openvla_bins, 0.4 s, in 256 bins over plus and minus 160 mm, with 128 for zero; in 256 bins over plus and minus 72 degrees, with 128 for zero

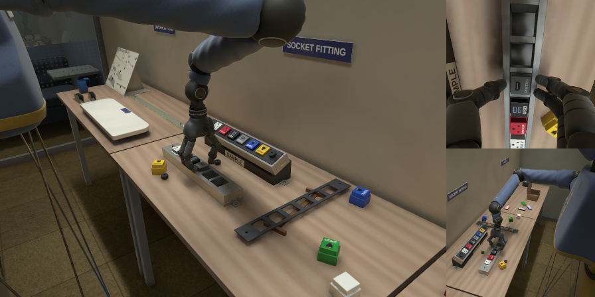R -78 50 1176, 3 90 43, -83 26 -49, 55, tips 0 -40 176, 15 38 178, -15 38 178. Base. Camera 1396, -4 -90 -43

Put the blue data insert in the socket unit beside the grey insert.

129 98 112 131 131 126 93 128 128 128 128 128 128 128 128 128 128 128 128
